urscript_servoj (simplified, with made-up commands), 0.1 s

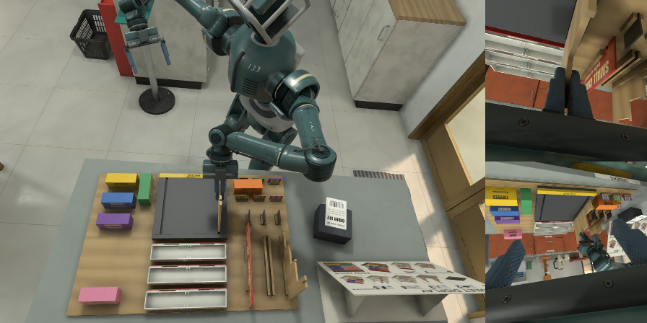R joints 138 71 -117 115 -41 66 139, 387 -186 321, 11 69 -72, -99 16 0, 110. L joints 113 56 -114 124 -112 97 -60, 440 314 166, 33 47 -82, -81 58 0, 6. Torso joints 428. Base. Camera 721 672 1086, -39 -38 -84, -79 61 9
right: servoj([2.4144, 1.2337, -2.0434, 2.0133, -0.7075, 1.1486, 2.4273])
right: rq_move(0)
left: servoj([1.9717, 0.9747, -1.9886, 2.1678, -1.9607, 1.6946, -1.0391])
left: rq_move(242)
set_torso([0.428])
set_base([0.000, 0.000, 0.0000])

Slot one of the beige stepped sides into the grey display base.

right: servoj([2.4140, 1.2352, -2.0434, 2.0137, -0.7072, 1.1487, 2.4262])
left: servoj([1.9464, 0.9698, -1.9987, 2.1666, -1.9856, 1.6780, -1.0231])
left: rq_move(255)
set_base([0.000, 0.000, 0.0001])
